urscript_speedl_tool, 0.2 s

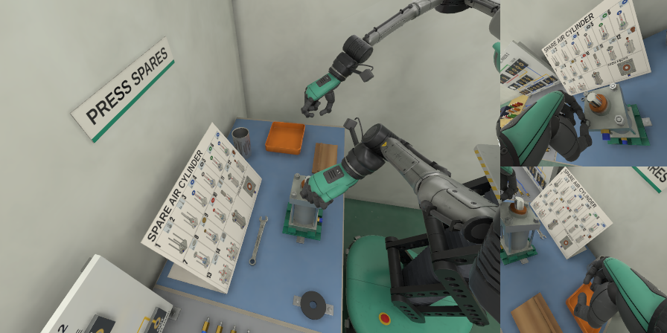R 173 499 656, 0 100 -1, -98 0 -18, 8, tips 17 30 106, 18 64 108, 6 44 74, -10 40 66, -21 39 60. L 129 543 355, 0 100 1, 99 0 16, 1, tips 17 -35 106, 19 -59 108, 6 -43 66, -9 -40 58, -21 -39 53. Base. Camera 729, -7 74 67, 100 10 0

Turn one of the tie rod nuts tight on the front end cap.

speedl(in_tool([0.000, 0.000, 0.000, 0.00, 0.00, 0.00]), a=5) # right
rq_move(234) # right
set_thumb([0.000, 0.000, 0.000]) # right
set_index([0.000, 0.000, 0.000]) # right
set_middle([0.000, 0.000, 0.000]) # right
set_ring([0.000, 0.000, 0.000]) # right
set_little([0.000, 0.000, 0.000]) # right
speedl(in_tool([0.005, -0.005, 0.000, -0.02, -0.01, 1.64]), a=5) # left
rq_move(253) # left
set_thumb([0.000, 0.000, 0.000]) # left
set_index([0.000, 0.000, 0.000]) # left
set_middle([0.000, 0.000, -0.009]) # left
set_ring([-0.005, -0.005, -0.003]) # left
set_little([-0.002, -0.006, -0.006]) # left
set_base([0.000, 0.000, 0.00])
